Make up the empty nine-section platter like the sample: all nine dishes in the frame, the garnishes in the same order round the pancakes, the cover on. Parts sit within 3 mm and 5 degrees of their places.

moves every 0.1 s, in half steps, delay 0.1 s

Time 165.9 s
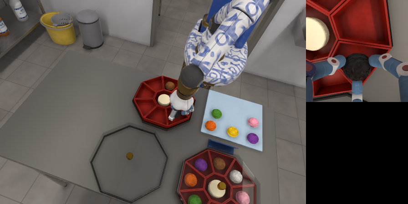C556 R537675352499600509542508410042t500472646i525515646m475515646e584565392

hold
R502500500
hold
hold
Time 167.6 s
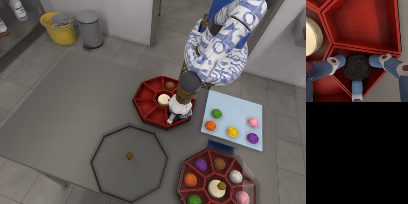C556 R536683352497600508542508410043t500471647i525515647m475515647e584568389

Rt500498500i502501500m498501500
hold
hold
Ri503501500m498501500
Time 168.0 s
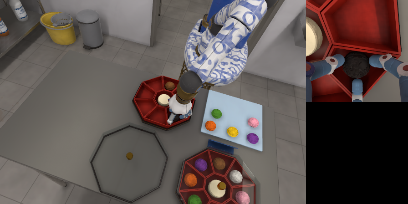C556 R536683352497600508542508410045t500469647i525516646m475515646e584568389

R500500500
R500498500i504501500m497501500
R500494500
Rm497501500
Ri501500500m499500500
Ri499500500
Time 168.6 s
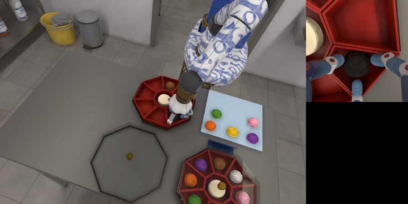C556 R536682352497600508542508410049t500469647i529516646m472517646e584567389

Rt500499500m501499500
hold
hold
hold
R498500502
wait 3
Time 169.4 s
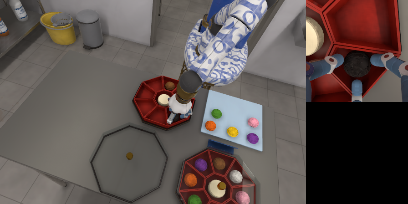C556 R536682352497600508542508410048t500468647i528516646m473516646e584567389

R500482500
R502466500t500497500i502501501m497502501
R508464499t500495500i505502501m495503501
R516468495500502500500t500495500i504502500m495503500
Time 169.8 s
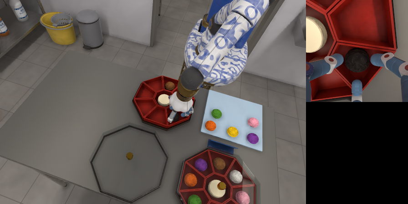C556 R537678352497600507542508410051t500466647i529517647m471517647e584566391

R535474493498506500500
R555482488496508498500
R575490484496510498500
R590494479496512498500e545490516
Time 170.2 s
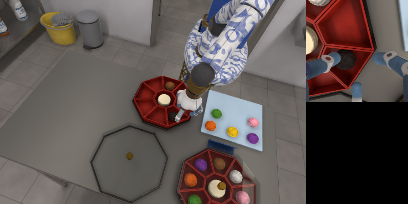C556 R546673350498600506538506408059t500462647i532518646m467519647e589562395

R598498477494512498500e547492516
R596502479494514498500e541494515
R584508480494512498500e533498509
R571514483496508498500e528502504
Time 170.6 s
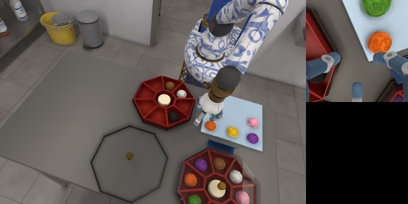C556 R566673345499600502529502404059t500462647i532518646m467519646e598560399

R549516490496506498500e520506498
R527516494
R510510497
R502504498
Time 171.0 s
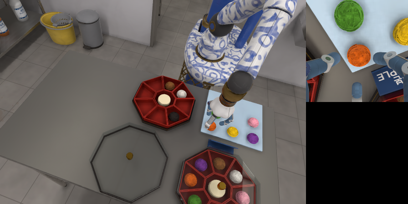C556 R576676343499600500525500403059t500462647i532518646m467519646e603561399

R500500500
hold
R500502500
R502510500
R504520502
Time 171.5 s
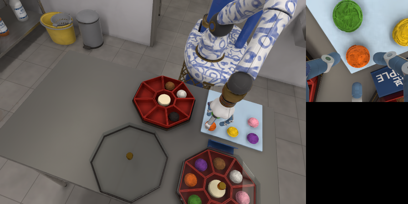C556 R576677343500600500525500403059t500462647i532518646m467519646e603561398

R504526502
R502528500500502498500t500503500i498499500m502499500
R500524500t500503499i497499499m503498499
R500518500500500500500t500506498i493496498m507496498
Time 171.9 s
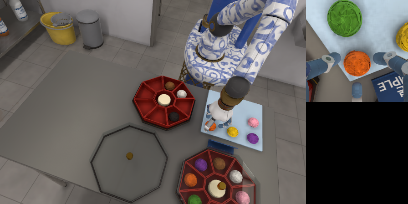C556 R577683343500600500525500403057t500464647i532518646m468519646e603563396

R500510500t500501500i499500500m501500500
Rt500503500i497498500m503498500
Rt500498501i502501501m498501501
Rt500501501i499500501m501499501
Rt500504501i497498501m503498501
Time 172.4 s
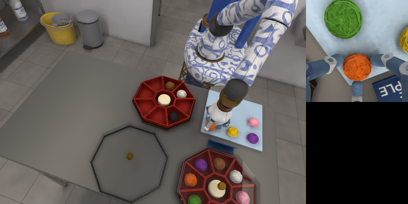C556 R577685343500600500525500403051t500466647i528517646m471517646e603565394

Rt500505500
Rt500506500i496497500m504498500
Rt500502499i499499499m501499499
Rt500505498i495497498m506497498
R500496500t500506498i492495497m508495497
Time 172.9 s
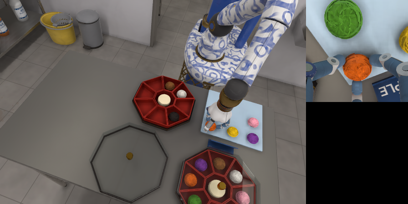C556 R577685343500600500525500403044t500471647i526515647m473515647e603565394

R500482500
R498464502i493496498
R492454505
R481452511
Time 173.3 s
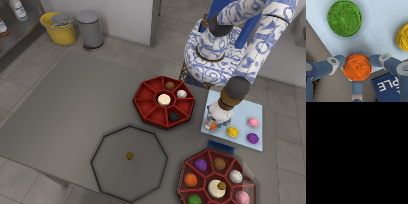C556 R576679343500600500525500403043t500471647i525515646m474515646e603561398

R454462523500502498500
R429474537
R414486546500502498500
R408496551500504496500e461494507
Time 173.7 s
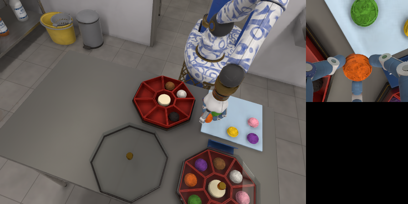C556 R565672349501600499524499403043t500471647i526515646m474515646e595557403

R406500551e460498501
R406500551502502498500e456500499
R404498551500504498500e454502496
R404500551500504498500
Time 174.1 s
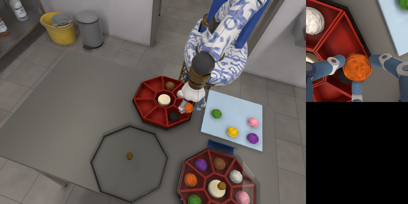C556 R544672360504600499522499402043t500471647i526515646m474515646e585557403

R406500551500502498500
R408500551500502498500
R406500551500504498500
R406502551500504498500
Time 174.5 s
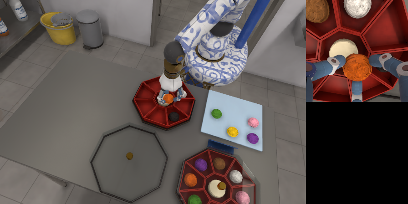C556 R526672370507600499520497402043t500471647i526515646m474515646e577558403

R412504547500502498500
R425508542e453524488
R446512530500502500500
R467514517
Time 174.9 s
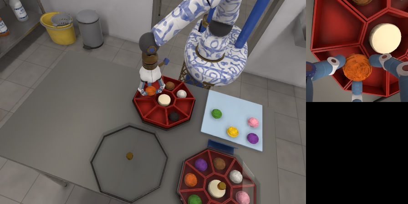C556 R507673380509600498518497402043t500471647i526515646m474515646e565563401

R485508509
R496502504
hold
hold
